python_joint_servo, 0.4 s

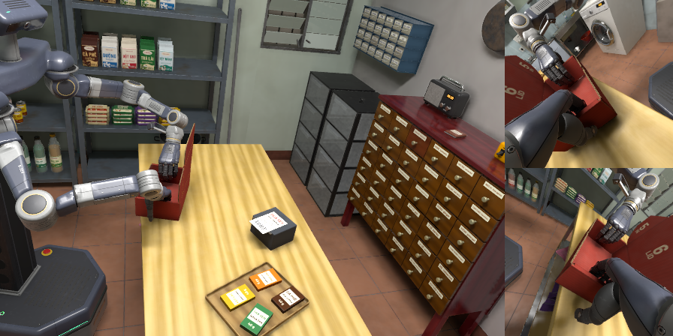R joints 36 66 -74 69 97 -76 -65, 530 -108 853, 0 5 -100, 0 100 5, 65, tips 15 7 125, 20 87 125, 4 87 125, -13 88 122, -28 89 109. L joints 41 75 -89 74 110 -68 -67, 513 121 854, 0 -2 -100, 2 100 -2, 7, tips 15 -35 124, 21 -57 125, 4 -56 125, -12 -55 122, -28 -54 110. Torso joints 529. Base. Camera 809 -1178 1727, 3 86 -51, 99 5 15
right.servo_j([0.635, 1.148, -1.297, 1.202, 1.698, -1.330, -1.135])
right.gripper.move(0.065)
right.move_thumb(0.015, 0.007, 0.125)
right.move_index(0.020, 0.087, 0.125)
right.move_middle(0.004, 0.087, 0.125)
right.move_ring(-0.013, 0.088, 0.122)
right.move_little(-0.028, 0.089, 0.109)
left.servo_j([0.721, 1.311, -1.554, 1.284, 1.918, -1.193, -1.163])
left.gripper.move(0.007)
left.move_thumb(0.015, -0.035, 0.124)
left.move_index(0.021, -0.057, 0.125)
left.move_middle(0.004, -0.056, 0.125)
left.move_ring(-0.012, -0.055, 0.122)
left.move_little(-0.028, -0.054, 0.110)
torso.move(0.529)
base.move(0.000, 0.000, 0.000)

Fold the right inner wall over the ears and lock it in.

right.servo_j([0.589, 1.137, -1.297, 1.206, 1.675, -1.300, -1.095])
right.gripper.move(0.060)
right.move_thumb(0.015, 0.013, 0.125)
right.move_index(0.020, 0.086, 0.125)
right.move_middle(0.004, 0.088, 0.125)
right.move_ring(-0.013, 0.086, 0.122)
right.move_little(-0.027, 0.080, 0.109)
left.servo_j([0.721, 1.311, -1.554, 1.285, 1.918, -1.192, -1.161])
left.gripper.move(0.000)
left.move_thumb(0.015, -0.043, 0.122)
left.move_index(0.020, -0.054, 0.124)
left.move_middle(0.004, -0.054, 0.124)
left.move_ring(-0.012, -0.053, 0.121)
left.move_little(-0.027, -0.053, 0.109)
